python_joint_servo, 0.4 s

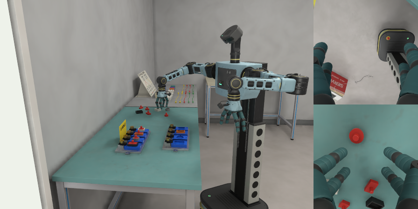R joints 71 92 -87 100 89 -74 -22, 383 -492 88, 0 2 -100, 86 51 1, 54, tips 18 -35 131, 19 35 131, -19 35 131, -19 -35 131. L joints 88 92 -83 119 -88 94 -63, 373 399 199, 0 0 -100, 0 -100 0, 112, tips 19 66 131, 19 -66 131, -19 -66 131, -19 66 131. Torso joints 767. Base. Camera 1151 1347 621, -35 -90 -25, -93 37 -3
right.servo_j([1.246, 1.610, -1.519, 1.754, 1.550, -1.295, -0.392])
right.gripper.move(0.054)
right.move_thumb(0.018, -0.035, 0.131)
right.move_index(0.019, 0.035, 0.131)
right.move_middle(-0.019, 0.035, 0.131)
right.move_ring(-0.019, -0.035, 0.131)
left.servo_j([1.535, 1.609, -1.455, 2.076, -1.530, 1.640, -1.100])
left.gripper.move(0.112)
left.move_thumb(0.019, 0.066, 0.131)
left.move_index(0.019, -0.066, 0.131)
left.move_middle(-0.019, -0.066, 0.131)
left.move_ring(-0.019, 0.066, 0.131)
torso.move(0.767)
base.move(0.000, 0.000, 0.000)

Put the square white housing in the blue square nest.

right.servo_j([1.186, 1.583, -1.521, 1.291, 1.674, -1.253, -0.701])
right.gripper.move(0.055)
right.move_index(0.019, 0.036, 0.131)
right.move_ring(-0.019, -0.036, 0.131)
left.servo_j([1.535, 1.608, -1.456, 2.076, -1.531, 1.640, -1.100])
